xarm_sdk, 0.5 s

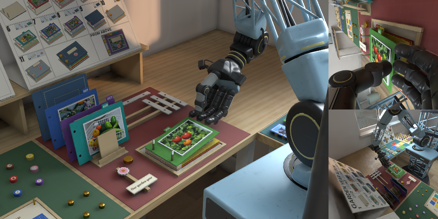R 501 -59 78, -11 84 -53, 5 -52 -85, 1, tips 0 2 168, 30 26 177, 0 26 177, -30 27 177. Camera -335 735 747, 68 -54 -50, -62 -78 0
arm.set_servo_cartesian([500.9, -58.5, 77.6, -121.8, 0.8, 7.3])
arm.set_gripper_position(4)
arm.move_thumb(0.0, 2.3, 168.3)
arm.move_index(30.3, 26.2, 177.1)
arm.move_middle(0.0, 26.3, 177.2)
arm.move_ring(-30.3, 26.7, 177.2)

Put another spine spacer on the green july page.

arm.set_servo_cartesian([575.1, -60.5, 86.3, -148.3, 0.7, 6.9])
arm.set_gripper_position(109)
arm.move_thumb(0.0, -19.2, 175.7)
arm.move_index(30.3, 24.7, 178.1)
arm.move_middle(0.0, 24.1, 178.1)
arm.move_ring(-30.3, 24.4, 178.0)
